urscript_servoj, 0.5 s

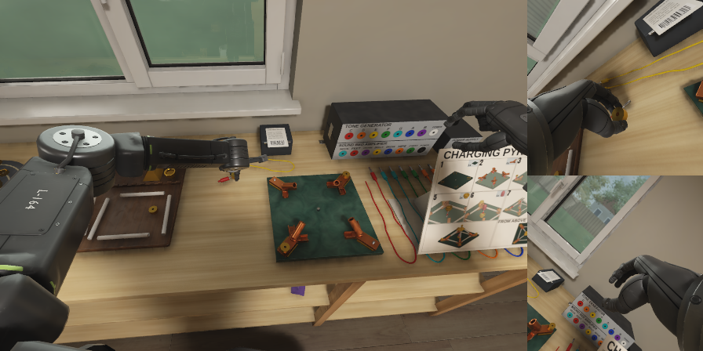R joints 86 92 -81 126 64 -19 30, 509 -282 374, 59 27 -77, 69 32 64, 28, tips 13 19 105, 20 59 105, 5 60 105, -8 34 55, -18 33 50. L joints 82 29 -110 82 45 -68 101, 613 179 74, 0 -1 -100, -87 -50 0, 18, tips 14 -23 104, 20 -55 105, 6 -53 105, -8 -36 47, -19 -35 43. Torso joints 741. Base. Head 8 48. Camera 129 19 630, 66 9 -74, 14 -99 1
servoj([1.4998, 1.6113, -1.4156, 2.2061, 1.1140, -0.3310, 0.5236]) # right
rq_move(166) # right
set_thumb([0.013, 0.019, 0.105]) # right
set_index([0.020, 0.059, 0.105]) # right
set_middle([0.005, 0.060, 0.105]) # right
set_ring([-0.008, 0.034, 0.055]) # right
set_little([-0.018, 0.033, 0.050]) # right
servoj([1.4319, 0.5140, -1.9133, 1.4365, 0.7937, -1.1862, 1.7686]) # left
rq_move(198) # left
set_thumb([0.014, -0.023, 0.104]) # left
set_index([0.020, -0.055, 0.105]) # left
set_middle([0.006, -0.053, 0.105]) # left
set_ring([-0.008, -0.036, 0.047]) # left
set_little([-0.019, -0.035, 0.043]) # left
set_torso([0.741])
set_base([0.000, 0.000, 0.0000])
set_head([0.1397, 0.8373])

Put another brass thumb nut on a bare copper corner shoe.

servoj([1.4993, 1.6091, -1.4161, 2.2037, 1.1145, -0.3306, 0.5226]) # right
servoj([1.4314, 0.5120, -1.9130, 1.4334, 0.7946, -1.1853, 1.7671]) # left
rq_move(244) # left
set_thumb([0.014, -0.036, 0.101]) # left
set_index([0.019, -0.049, 0.104]) # left
set_middle([0.005, -0.048, 0.103]) # left
set_ring([-0.008, -0.035, 0.048]) # left
set_little([-0.018, -0.035, 0.043]) # left
set_base([0.029, -0.109, 0.0887])
set_head([0.1417, 0.8373])
